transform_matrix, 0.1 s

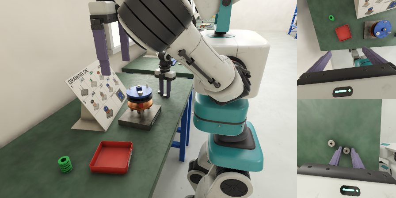R 339 -315 856, 0 0 -100, -92 39 0, 38. L 366 238 1236, 0 0 -100, 0 -100 0, 128. Base. Camera 112 724 1394, 28 -84 -47, -96 -29 -5
right matrix: -0.386 -0.923 -0.001 0.339 -0.923 0.386 0.004 -0.315 -0.003 0.002 -1.000 0.856; gripper: 0.038
left matrix: 1.000 0.004 -0.003 0.366 0.004 -1.000 -0.001 0.238 -0.003 0.001 -1.000 1.236; gripper: 0.128
base: 0.000 0.000 0.000

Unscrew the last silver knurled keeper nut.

right matrix: -0.384 -0.923 0.000 0.339 -0.923 0.384 0.004 -0.315 -0.004 0.002 -1.000 0.860
